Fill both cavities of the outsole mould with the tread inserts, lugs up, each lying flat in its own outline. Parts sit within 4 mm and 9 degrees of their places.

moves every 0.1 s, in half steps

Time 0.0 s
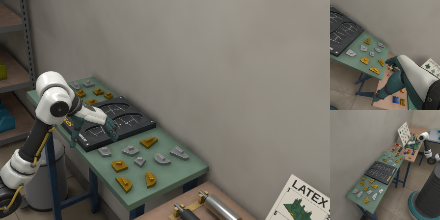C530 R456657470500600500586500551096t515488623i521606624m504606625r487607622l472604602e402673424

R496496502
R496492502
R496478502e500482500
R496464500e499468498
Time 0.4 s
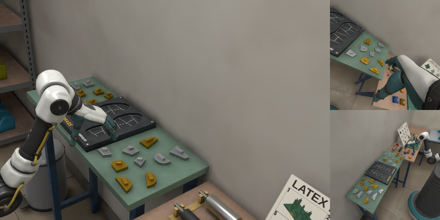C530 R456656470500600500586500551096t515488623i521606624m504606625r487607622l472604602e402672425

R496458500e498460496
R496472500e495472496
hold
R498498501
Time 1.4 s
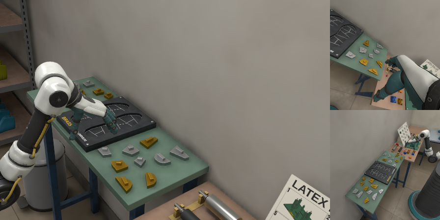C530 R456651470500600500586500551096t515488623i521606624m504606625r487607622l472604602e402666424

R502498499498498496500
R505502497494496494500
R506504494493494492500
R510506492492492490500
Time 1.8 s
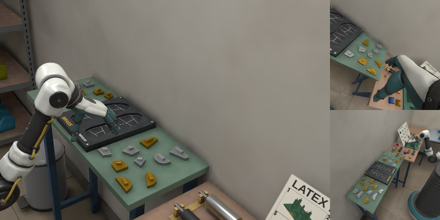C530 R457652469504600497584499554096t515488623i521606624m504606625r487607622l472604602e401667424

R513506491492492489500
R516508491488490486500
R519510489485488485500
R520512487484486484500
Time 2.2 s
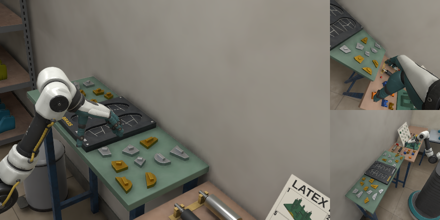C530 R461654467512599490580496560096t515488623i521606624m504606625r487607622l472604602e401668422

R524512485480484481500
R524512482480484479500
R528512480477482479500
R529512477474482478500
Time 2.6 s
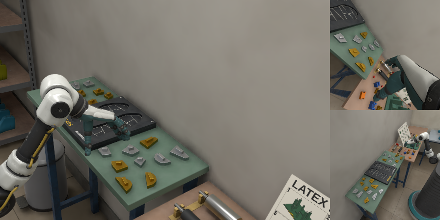C530 R466656464525595480574495567096t515488623i521606624m504606625r487607622l472604602e400671420

R532512475470480475500
R532512475468480474500
R533510473464478472500
R534510470460478472500
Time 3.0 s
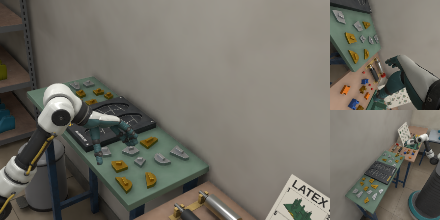C530 R475659457546581464561500579096t515488623i521606624m504606625r487607622l472604602e398673417

R535510467457476471500
R535508467453476473500
R535504467450476471500
R535500467447476470500
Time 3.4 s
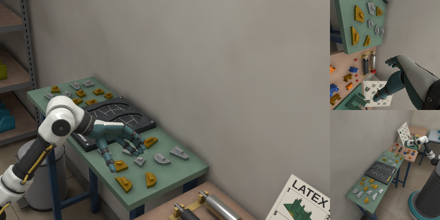C530 R482660451564561453551513585096t515488623i521606624m504606625r487607622l472604602e395677413

R532500467442476470500
R530496468441476471500
R528494468435476469500
R525490470434478470500
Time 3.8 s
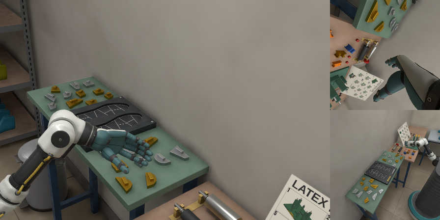C530 R491659443583521448541541581096t515488623i521606624m504606625r487607622l472604602e392680408

R522490474429478471500
R518486479426480470500
R515484482424480469500
R514474488420482466500
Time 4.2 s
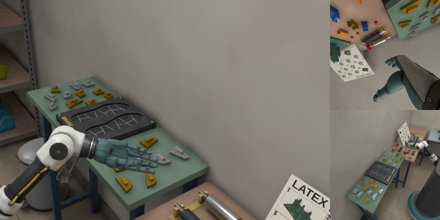C530 R496655439589480460542568560096t515488623i521606624m504606625r487607622l472604602e389683402

R513462495417486461500
R512450505412488457500
R509442516410490452500
R502442524406494449500
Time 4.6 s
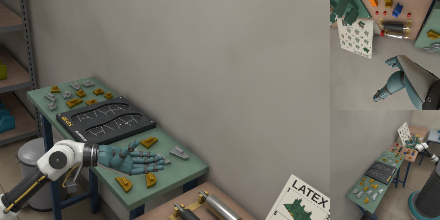C530 R498645440580440492560578519096t515488623i521606624m504606625r487607622l472604602e387685398

R491448534406496449500
R483456544403500448500
R477462554401502445500
R472464566403504439500
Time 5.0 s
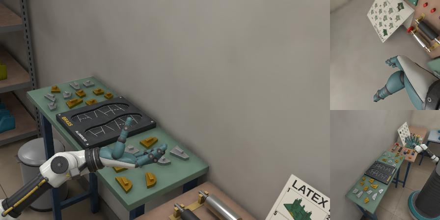C530 R496637449558426533581555480096t515488623i521606624m504606625r487607622l472604602e386686396

R469458576409502434500
R470456587414500431500
R469460593420500430500
R468474595423500430500
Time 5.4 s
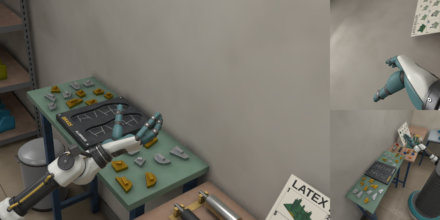C530 R489629468524444579592487463096t515488623i521606624m504606625r487607622l472604602e391684398

R465490594426498431500
R465506590427496433500
R468520584428496435500
R471534575431496437500
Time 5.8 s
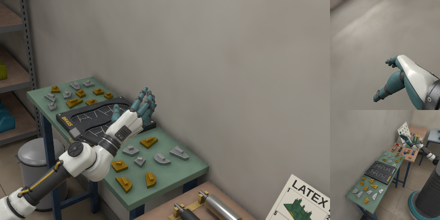C530 R483630484507478597577439480096t515488623i521606624m504606625r487607622l472604602e397680403

R474544565432494439500
R477552554433492441500
R482558542437490443500
R486562533438488445500
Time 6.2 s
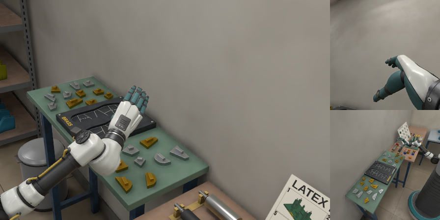C530 R478644498503527596541412523096t515488623i521606624m504606625r487607622l472604602e402676408

R491562521441486450500
R494560510443486454500
R496560502446484456500
R499558494448482460500
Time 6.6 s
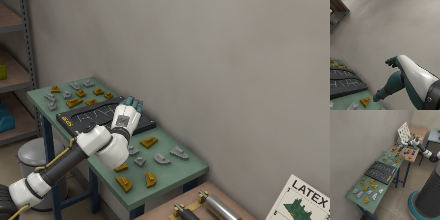C530 R477658500509560580509420559096t515488623i521606624m504606625r487607622l472604602e406672411

R501554486450482463500
R502546478453482469500
R502542474457482471500
R502536471459482475500
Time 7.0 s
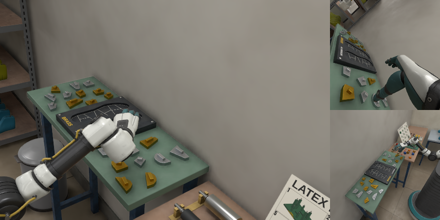C530 R479669495516580558484444581096t515488623i521606624m504606625r487607622l472604602e410668414

R502530471462484477500
R502526470464484481500
R502522470468484483500
R503516469470486487500
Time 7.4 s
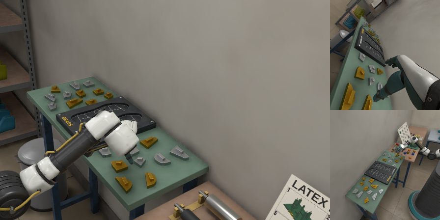C530 R480676488523589540468468589096t515488623i521606624m504606625r487607622l472604602e412665416

R502512471474488489500
R502510474476488490500
R499508478480490493500
R498504480484492493500
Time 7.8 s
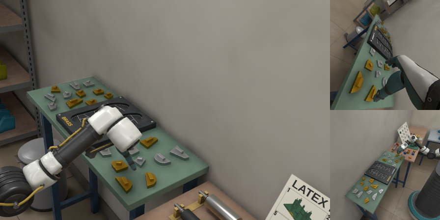C530 R481679482526593527459486590096t515488623i521606624m504606625r487607622l472604602e414662418

R499502485488494495500
R499500487491494496500
R498498492493496499500
hold
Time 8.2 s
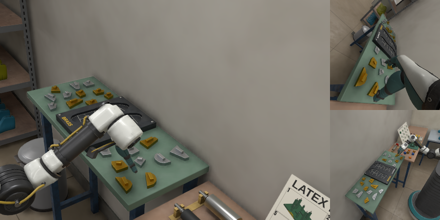C530 R481680479528594522455492589096t515488623i521606624m504606625r487607622l472604602e414662418

hold
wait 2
R496496500
R494494501
hold
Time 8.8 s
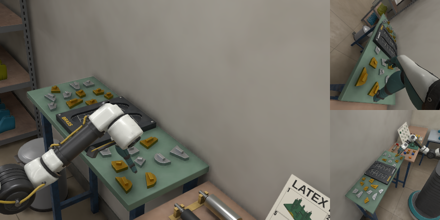C530 R481680479527594521455493589096t515488623i521606624m504606625r487607622l472604602e414661418

hold
hold
hold
Ri499500500m500490500r500497501
Ri497500500m500466493r500476499l501488505
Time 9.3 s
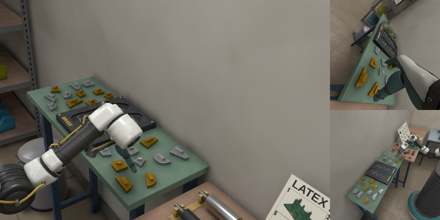C530 R481679479527594521455493589096t515488623i520606624m504599625r487604622l472604603e414661418

R497496499499500498500i495500500m501445471r501442481l505457504
Ri495500500m502452457r502441455l507438480
Rm502475462r503464451l505452456
Rm501493481l503480459
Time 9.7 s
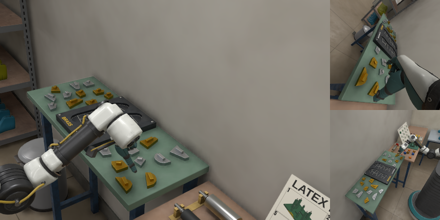C530 R481679479528594521455494589072t515488623i515605624m506545584r490540581l478540584e414662419

Rm500498493
Rm500500495l500501492
Rt500502501i500496501m500500496r500501495
R496496502t500512502i500483499r500501496l500500497
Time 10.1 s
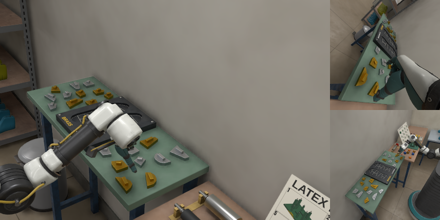C530 R481679479528594521455494589069t515489623i515602624m506544575r490540568l479539560e414662419

Rt500512501i500483497
Rt500513501i500486491
Ri501488484
Ri500496492
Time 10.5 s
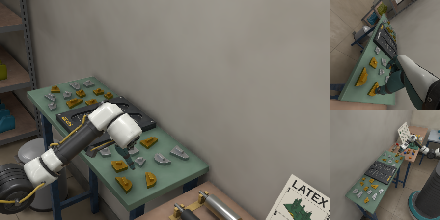C530 R481679479528594521455494589042t515504626i516579612m506544574r490540566l479539560e414661419

Rt500500497i501497493
Rt500504493i500499497
Rt500510485
Rt501513489i500498499
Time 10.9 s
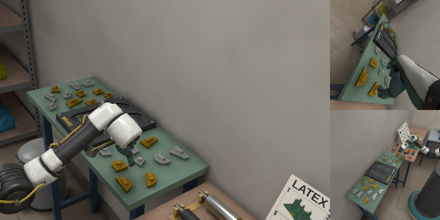C530 R481679479528594521455494589036t516510618i516578608m506544574r490540566l479539560e414661419

Rt500499500i500499500
Rt500500498
Rt499501498i500497499r500500499
Rt499511495i501491497m500500497r500500497l500501498
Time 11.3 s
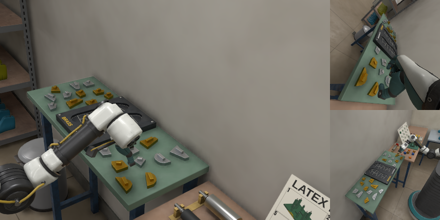C530 R481679479528594521455494589031t516514613i516576607m506544574r490540566l479539560e414661419

R498500501t500502494i500501500m501500500r499500500l500501500
R496556500m500500501r500500501l500500501
R496636500
R493644499
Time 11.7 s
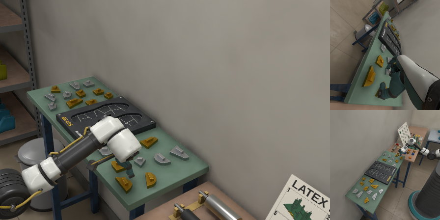C530 R480696479527594520455494589029t516517607i516577607m506544574r490540566l478539560e412664417

R497572499
R498510501
hold
hold
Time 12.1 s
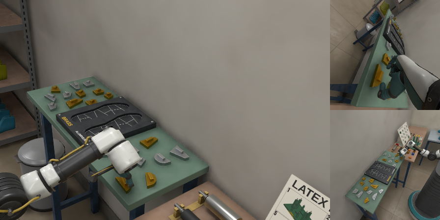C530 R480701479528594521455494589029t516516607i516577607m506544575r490540566l478539560e410667416

hold
R497504499t500501500i500498500
R496510497t501505499i501495500
R496518497t501505500
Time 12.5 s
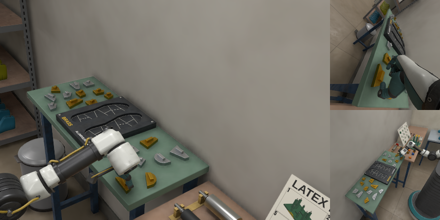C530 R480702479528594521455494589027t516518606i516575607m506544575r490540566l478539560e410667415

R496518500t501505500i501495500
R496512500i500495500
R496504500i500495500
Rt500501500i499500500
Rt499500500i500499500
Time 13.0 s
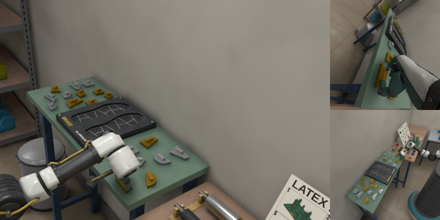C530 R480705479528594521455494589019t517523607i517569608m506544575r490540566l478539560e410667415

Rt500504498i501495498m500500498r500500498l501500498
Rt501507498i502491497m500500497r500500497
Rt501508498m500500497r500500497l501500497
R498490501t501509498i501490497m500500497r500500497l501500497
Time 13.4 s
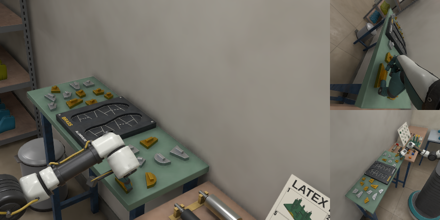C530 R480705479528594521455494589018t517523606i518568607m506544572r490540564l479539558e410667415

R498478501t501510497m500500497r500500497
R498458501m500500497r500500497l500500498
R496440502m500500497r500500497l500500498
R500436504
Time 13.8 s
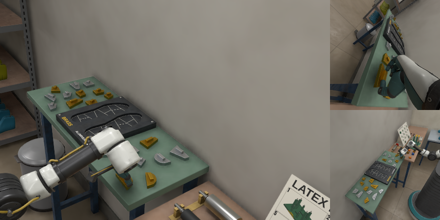C530 R480699479528594521455494589018t517523607i517568608m506544568r490540560l479539555e410667416

R509446513m500500497r500501497l500501498
R519462517
R522478520m500500497l500501498
R518488515m500501498r499501499
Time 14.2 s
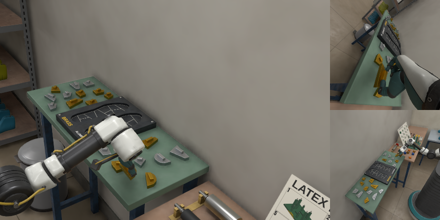C530 R484692481528594521455494589018t517524607i517568608m506544565r491541557l479540552e414662418

hold
hold
R496494500501500497500m500501499r500501499l500501499
hold
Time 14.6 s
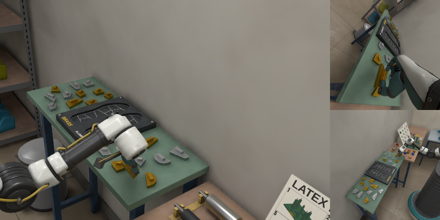C530 R485691482528594521455494589018t517524607i517568608m506545563r490542557l478541551e415660419

hold
hold
R498496501 B501501505
B504504513
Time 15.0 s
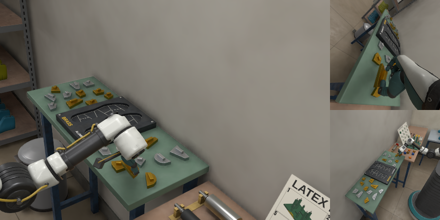C530 R485691483528594521455494589018t517524607i517568608m506545563r490542556l478541551e415660419

B507507524
B509510533
B511512543
B514515552
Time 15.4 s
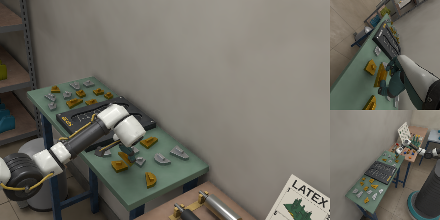C530 R481691497527594523448494585018t517524607i517568608m506545563r490542556l478541551e416660431

B516517559
B518520566
B519521572
B520523577
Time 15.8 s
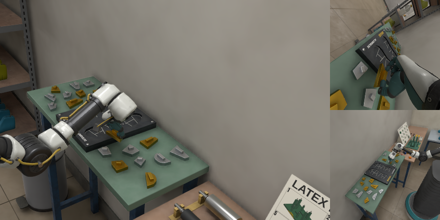C530 R466691530522594527434494575018t517524607i517568608m506545563r490542556l478541551e414660455

B521524582
B522525584
B522526586
B522525584
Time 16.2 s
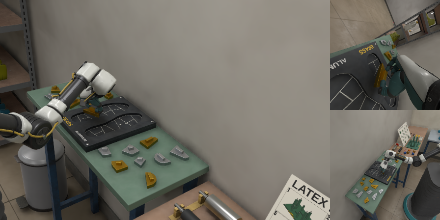C530 R434691575514594532417494555018t517524607i517568608m506545563r490542556l478541551e404660485

B522525584
B521524582
B520524579
B519522574
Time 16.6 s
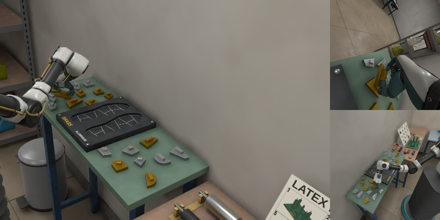C530 R395691605506594535406494534018t517524607i517568608m506545563r490542556l478541551e388661511

B518520567
B516518561
B514515554
B512513546
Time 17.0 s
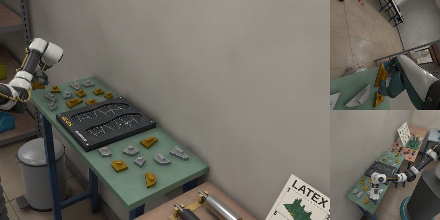C530 R365691621501594535402494518018t517524607i517568608m506545563r490542556l478541551e372661528

B510510536
B508508527
B505505517
hold
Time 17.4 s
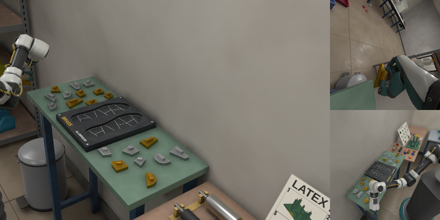C530 R345691628497594535400494508018t517524607i517568608m506545563r490542556l478541551e364661535

hold
hold
hold
hold
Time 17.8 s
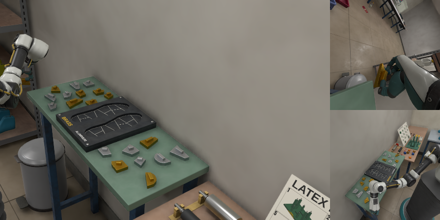C530 R345691628497594535400494508018t517524607i517568608m506545563r490542556l478541551e363661535

hold
hold
hold
hold
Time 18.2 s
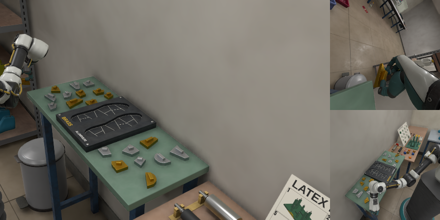C530 R345691628497594535400494508018t517524607i517568608m506545563r490542556l478541551e363660535

hold
R513494495500502500500
R532496492500506500500
R562496484500512500500
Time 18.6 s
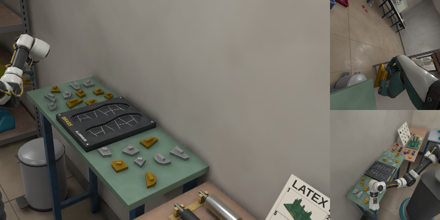C530 R347691628497594535401494508018t517524607i517568608m506545563r490542556l478541551e365661535

R586496478500518500500
R613496472500522500500
R623496471500524500500
R629496468499526498500
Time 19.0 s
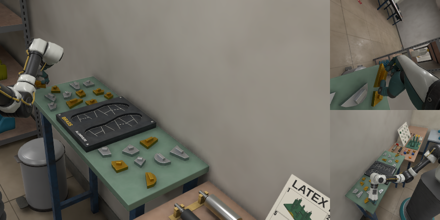C530 R369691623502594535403493523018t517524607i517568608m506545563r490542556l478541551e378668529

R627494469499526498500
R627494469500526500500
R628496471500526500500
R628496471498526501500
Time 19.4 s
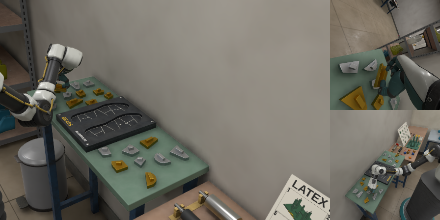C530 R395691617508594534408494540018t517524607i517568608m506545563r490542556l478541551e397670520

R630496470498526501500
R627494469499526498500
R629496468499526498500
R629494468499526498500
